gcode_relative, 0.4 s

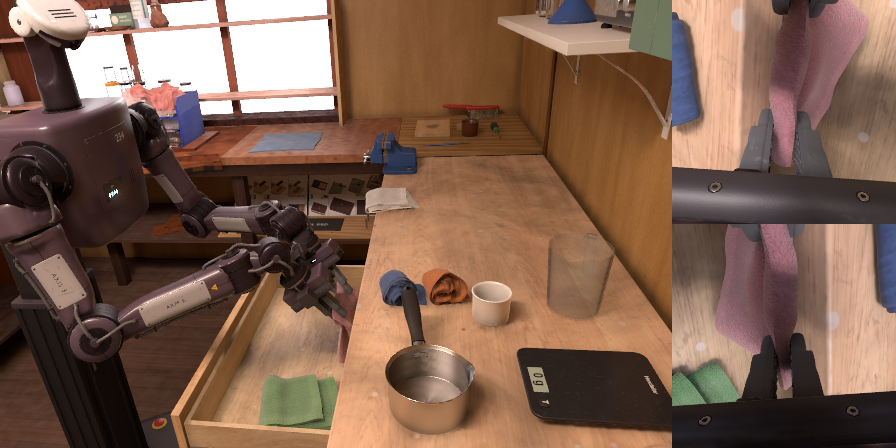R 597 -39 869, 60 12 -79, 80 -2 60, 10. L 600 52 870, 59 -15 -79, -80 1 -60, 15. Base. Camera 752 -954 1514, -14 90 -42, 99 12 -7

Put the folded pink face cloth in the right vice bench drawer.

T1 G91 G1 X2.6 Y0.2 Z-6.5 A0.0 B0.0 C0.0 S5.5
T2 G91 G1 X2.1 Y0.0 Z-7.2 A0.0 B0.0 C0.0 S8.9
